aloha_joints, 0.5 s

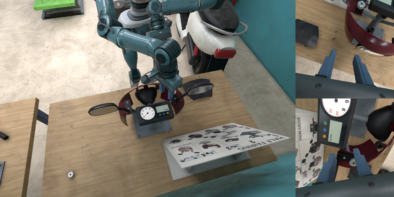R joints 70 15 -46 53 -130 98 101, 638 -174 273, 12 6 -99, -96 -23 -13, 36. L joints 79 2 -95 106 -141 96 101, 428 -82 258, 64 -3 -77, -5 -100 0, 36. Torso joints 482. Base. Camera 881 -377 786, -43 21 -88, 42 91 1
[1.374, 0.033, -1.664, 1.851, -2.464, 1.672, 1.762, 0.33, 1.227, 0.256, -0.800, 0.922, -2.270, 1.715, 1.765, 0.33, 0.482, 0.000, 0.000, 0.000]

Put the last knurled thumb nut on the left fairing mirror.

[1.374, 0.032, -1.664, 1.850, -2.464, 1.673, 1.762, 0.33, 1.227, 0.256, -0.800, 0.922, -2.270, 1.715, 1.765, 0.33, 0.482, 0.050, -0.075, -0.029]
